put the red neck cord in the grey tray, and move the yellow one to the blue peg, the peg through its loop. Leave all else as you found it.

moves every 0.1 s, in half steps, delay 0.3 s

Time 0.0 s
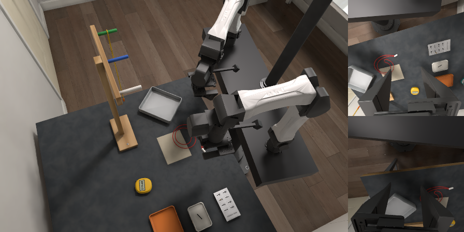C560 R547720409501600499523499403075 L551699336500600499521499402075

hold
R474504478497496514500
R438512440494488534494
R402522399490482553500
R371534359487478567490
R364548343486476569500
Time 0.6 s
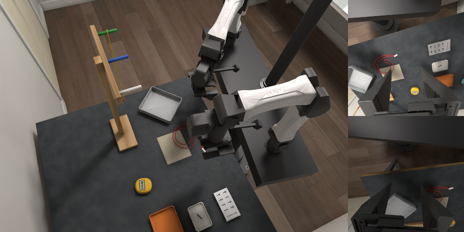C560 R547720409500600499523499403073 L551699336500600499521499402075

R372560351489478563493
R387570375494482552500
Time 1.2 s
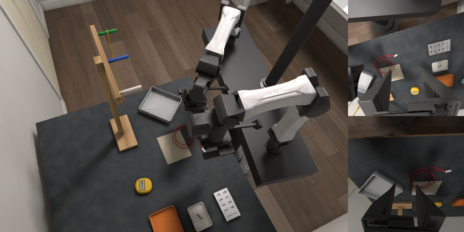C560 R527727385469594489534501406052 L551699336500600499521499402075

hold
hold
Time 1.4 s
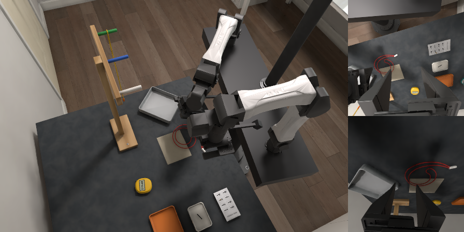C560 R522732380464593489536503407052 L551699336500600499521499402075

hold
R485508492499500504500
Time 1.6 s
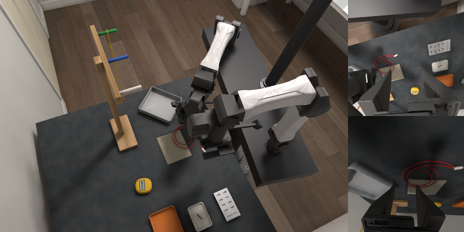C560 R520736378462592489536504407052 L551699336500600499521499402075

R493520496500500498500
R497534497502498490500
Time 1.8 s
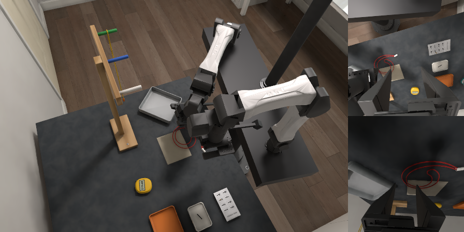C560 R519736378462592489536504407052 L551699336500600499521499402075

R493548496501498488500
R489562495
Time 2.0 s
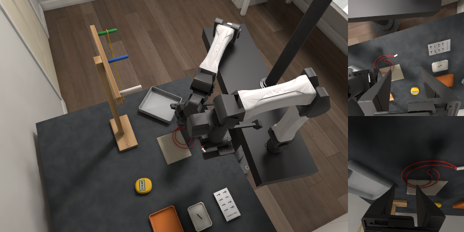C560 R519736378461592489536504407052 L551699336500600499521499402075

R491570502503500488500
R496570507504500491500
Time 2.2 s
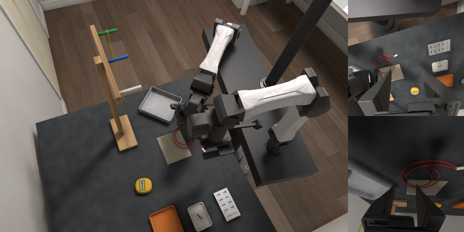C560 R519737377462592489537504407052 L551699336500600499521499402075

R499562506504500493500
R501554504503498495500
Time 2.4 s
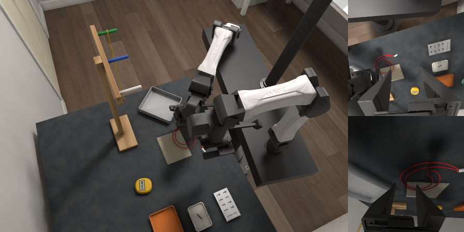C560 R519741378465593490537504407052 L551699336500600499521499402075

R503548507503498495500
R504548509
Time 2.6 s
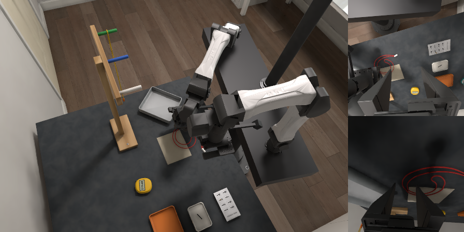C560 R518744379466594492536505407052 L551699336500600499521499402075

R504548511
hold
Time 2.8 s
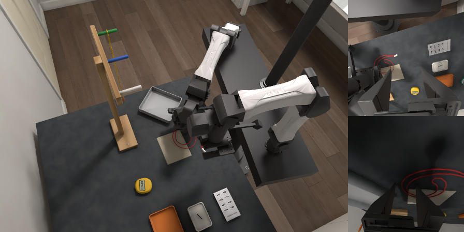C560 R518745378466594491536504407052 L551699336500600499521499402075

hold
R504548511505500495460
R504548511505500495460
R503548513505500495460
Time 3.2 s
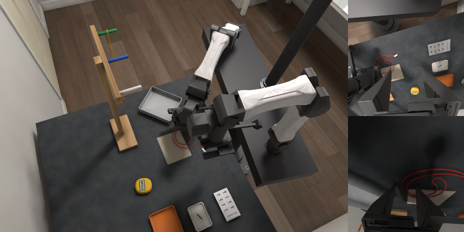C560 R518745378466594491537504407052 L551699336500600499521499402075

R505548514506500493478
hold
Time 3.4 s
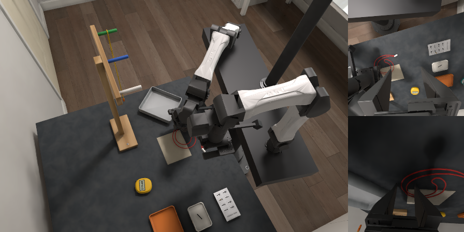C560 R518745378466594491537504407022 L551699336500600499521499402075

hold
hold
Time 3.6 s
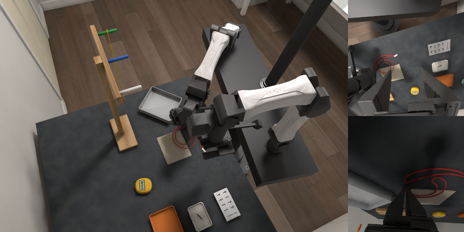C560 R518745378466593490537504407000 L551699336500600499521499402075

hold
hold
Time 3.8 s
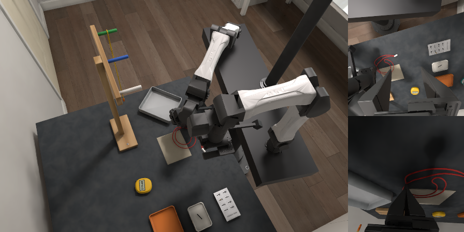C560 R518745378466594490537504407000 L551699336500600499521499402075

R503516503499498498500
R501484496489496502500
R499444498483494504500
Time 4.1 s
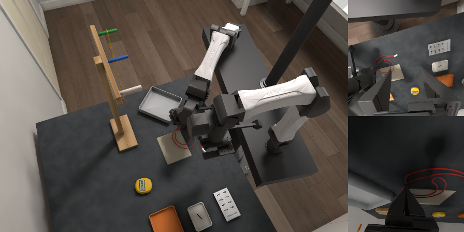C560 R518745378466594490537504407000 L551699336500600499521499402075

R496402499475492509500
R496356501471490512500
R489310495461488516500
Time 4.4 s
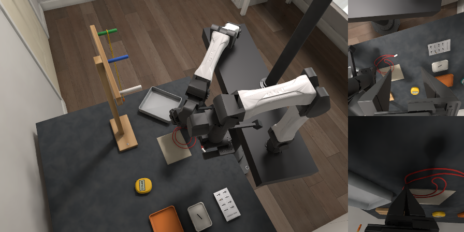C560 R518745378466593489537503407000 L551699336500600499521499402075

R481278492455488518500
R479266495454488520500
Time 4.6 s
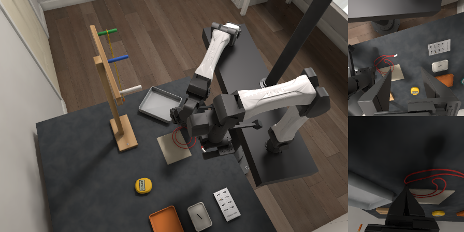C560 R519743380466593488538502408000 L551699336500600499521499402075

R479262503457488519500
R480264508459488517500
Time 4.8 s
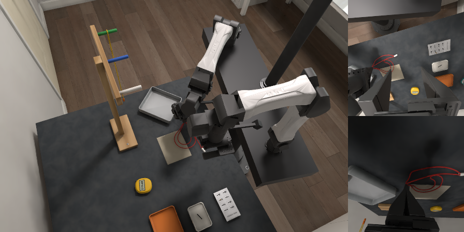C560 R519733381464592482540498408000 L551699336500600499521499402075

R483276512461488518500
R483282510463488518500
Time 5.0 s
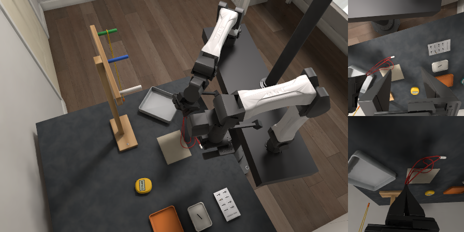C560 R518716379460587471542489410000 L551699336500600499521499402075

R487302511465490519500
R492330515470492516500
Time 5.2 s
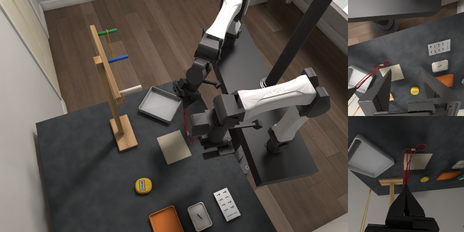C560 R516703380457582462544483412000 L551699336500600499521499402075

R496378516
R500426516488494506500
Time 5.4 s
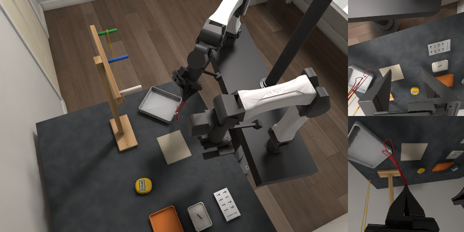C560 R514690379454577455546478414000 L551699336500600499521499402075

hold
hold
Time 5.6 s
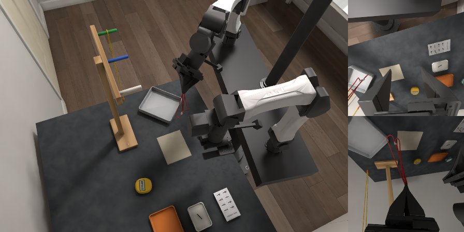C560 R513678379452571448549473417000 L551699336500600499521499402075

hold
hold
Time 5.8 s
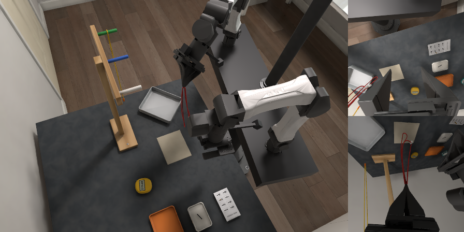C560 R513673380451568446550471418000 L551699336500600499521499402075

R495486530506496499500
R482490551511494498500
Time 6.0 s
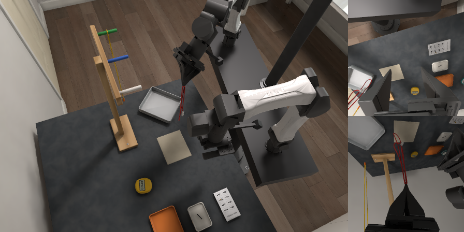C560 R513673380451568446550471418000 L551699336500600499521499402075

R456498574517496498500
R429504594521500497500
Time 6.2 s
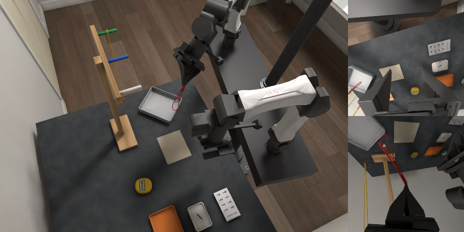C560 R513673380451569446550471418000 L551699336500600499521499402075

R407506601521504497500
R396514601519506498500
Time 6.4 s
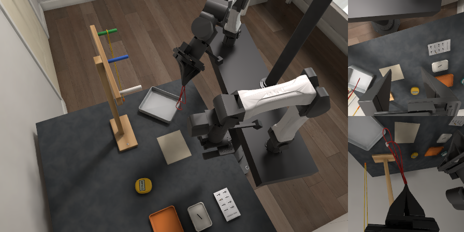C560 R512674382452570447551473418000 L551699336500600499521499402075

R400534584515504499500
R411566564513502497500
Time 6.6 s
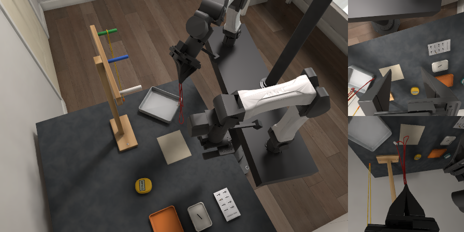C560 R507676387452573451549476416000 L551699336500600499521499402075

R435588540511500496500
R454600520
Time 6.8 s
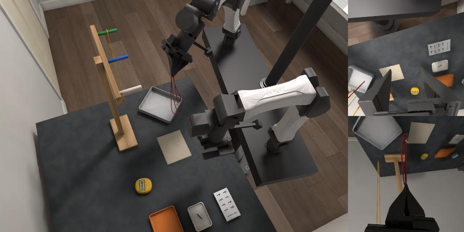C560 R500674394450573454547478414000 L551699336500600499521499402075

R471610501502496499500
R480610489
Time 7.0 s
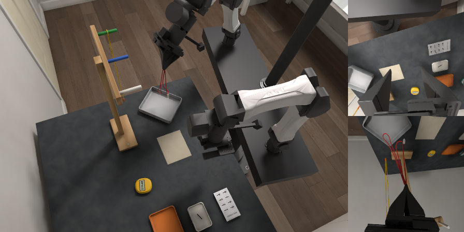C560 R493675400448574457545481413000 L551699336500600499521499402075

R483618484
R483626484
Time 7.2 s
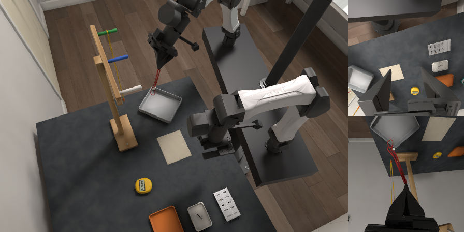C560 R491683403450577460544483412000 L551699336500600499521499402075

R485640484490496508500
R485654484490498506500
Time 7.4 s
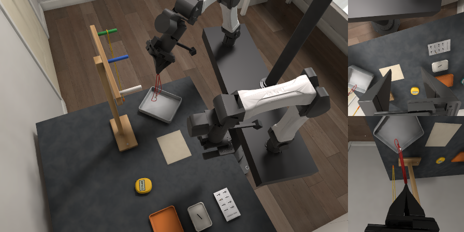C560 R490692403452579462544484411000 L551699336500600499521499402075

R489660485492498506500
R493664488493498504500
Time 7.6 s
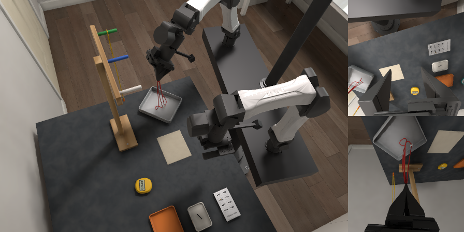C560 R491703404454581463544485411000 L551699336500600499521499402075

R496666493498498501500
R502660500500498498500
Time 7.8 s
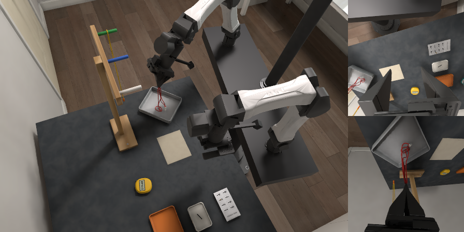C560 R492713404454581463544485411000 L551699336500600499521499402075

R505632503501498496500
R504594501500498498500
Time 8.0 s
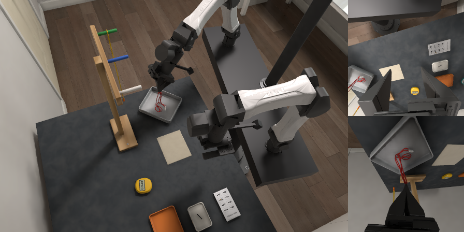C560 R491723404453580463544485412000 L551699336500600499521499402075

R499556496
R496530493
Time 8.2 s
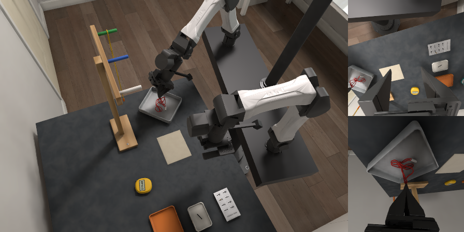C560 R492734405455582464544486411000 L551699336500600499521499402075

hold
hold
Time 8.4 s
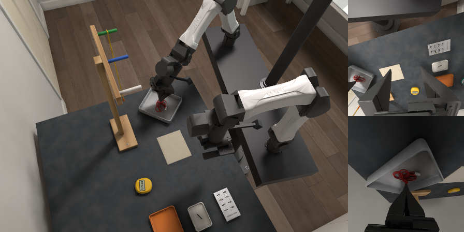C560 R493741406456583466544486411000 L551699336500600499521499402075

hold
hold
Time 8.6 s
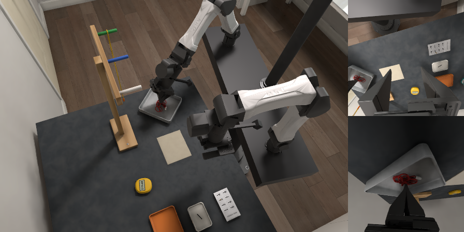C560 R493741405455582465544486411000 L551699336500600499521499402075

hold
hold
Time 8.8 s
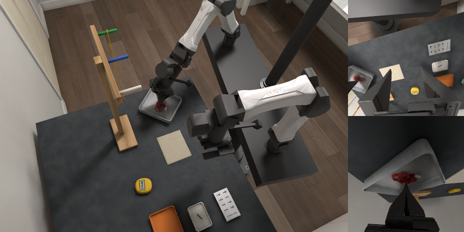C560 R492741404454581464544485411000 L551699336500600499521499402075

hold
hold
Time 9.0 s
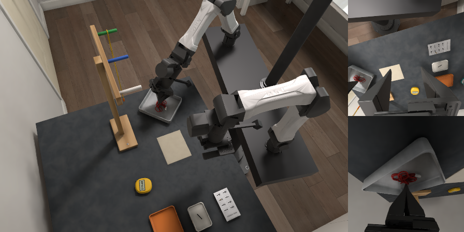C560 R492741404454581464544485411000 L551699336500600499521499402075

hold
hold
